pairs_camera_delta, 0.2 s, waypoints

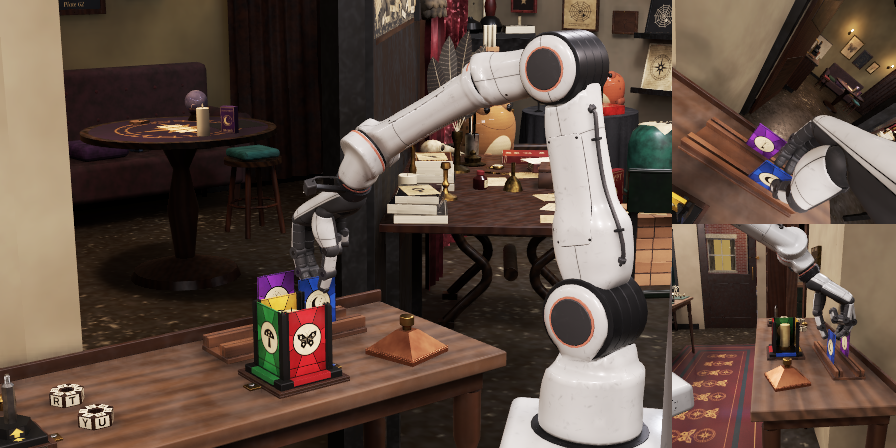R -33 102 2001, 1 97 23, -56 -19 81, 18, tips 22 48 176, 32 88 178, 7 87 176, -14 57 94, -30 56 85. Camera 664, -1 -97 -22

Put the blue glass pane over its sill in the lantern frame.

position x=+0 y=+0 z=+0 grip=-18 thumb thumb_x=+4 thumb_y=+24 thumb_z=-8 index index_x=-1 index_y=-11 index_z=-4 middle middle_x=-1 middle_y=-11 middle_z=-5 little little_x=-1 little_y=+0 little_z=+0
